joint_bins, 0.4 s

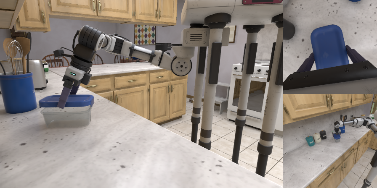R joints -2 107 -86 98 82 -91 89, 643 427 91, 42 8 -90, 20 -98 0, 97. Torso joints 603. Camera 299 982 266, 15 -96 -25, -99 -15 -1

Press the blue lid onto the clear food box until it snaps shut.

127 130 125 134 121 128 135 209 128
